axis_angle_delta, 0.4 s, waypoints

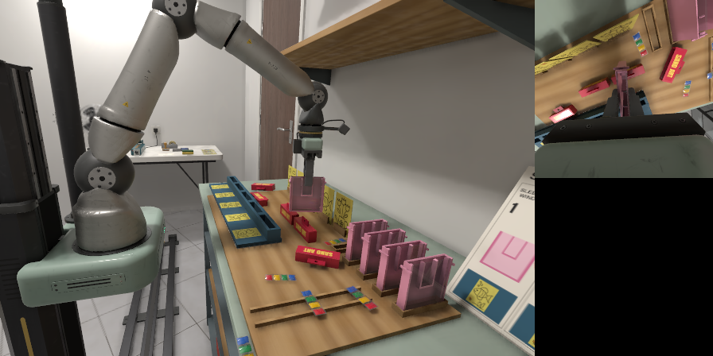R 535 -2 168, 1 -1 -100, -28 -96 1, 16. Base. Camera 219 -665 364, 28 93 -26, 96 -28 3

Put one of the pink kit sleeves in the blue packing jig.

position: -3.9 14.2 0.1; rotation: 0.01 0.01 -1.00 21.2; gripper: 0.8
base: 0.0 0.0 0.0
